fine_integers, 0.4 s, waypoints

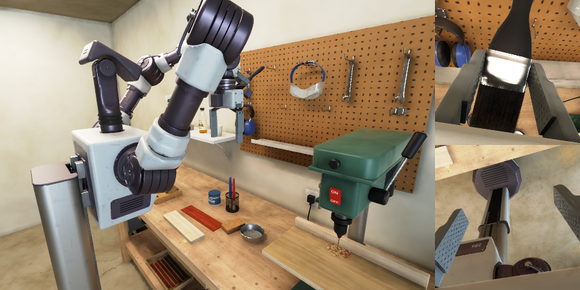R 327 -211 564, 0 0 -100, 0 -100 0, 104. L 706 62 735, 86 -8 -50, -14 -99 -9, 50. Camera -135 -715 705, 63 74 -24, 76 -65 -3
32739,-21056,56407,-31398,0,23,10400,70589,6223,73517,-27051,2674,-15655,4987

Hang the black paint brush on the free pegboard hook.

32756,-21086,56404,-31400,0,11,10400,71735,6223,76219,-27103,2719,-15491,4076
